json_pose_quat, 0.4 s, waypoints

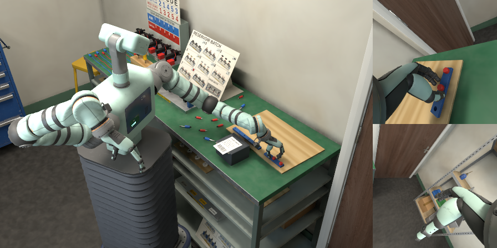R 356 -433 504, 0 0 -100, 100 0 0, 81, tips 13 -10 103, 18 89 104, 3 90 105. L 597 292 34, 0 0 -100, -89 -46 0, 24, tips 12 -21 105, 20 -57 105, 6 -58 106. Base. Camera 937 -1089 1284, -40 69 -60, 88 47 -4
{"right": {"position": [0.356, -0.433, 0.504], "rotation": [0.001, -0.706, -0.708, -0.002], "gripper": 0.081, "thumb": [0.013, -0.010, 0.103], "index": [0.018, 0.089, 0.104], "middle": [0.003, 0.090, 0.105]}, "left": {"position": [0.597, 0.292, 0.034], "rotation": [0.001, -0.853, 0.521, 0.002], "gripper": 0.024, "thumb": [0.012, -0.021, 0.105], "index": [0.020, -0.057, 0.105], "middle": [0.006, -0.058, 0.106]}, "base": [0.000, 0.000, 0.000]}

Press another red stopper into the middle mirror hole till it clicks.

{"right": {"rotation": [0.000, -0.706, -0.708, -0.002]}, "left": {"position": [0.598, 0.292, 0.029], "rotation": [0.002, -0.853, 0.521, 0.002], "gripper": 0.022, "thumb": [0.012, -0.023, 0.104], "index": [0.020, -0.056, 0.105], "middle": [0.006, -0.056, 0.105]}}
